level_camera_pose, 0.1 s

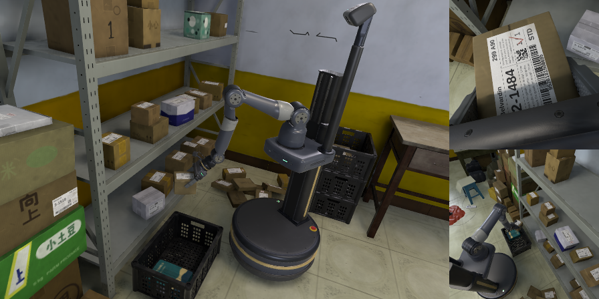R -109 898 1341, -70 70 -13, -19 0 98, 101. Camera 1517, 5 45 89, 99 -12 0
R473724585430570487481500598101

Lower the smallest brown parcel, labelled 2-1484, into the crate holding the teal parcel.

R473729585430570487481500598099
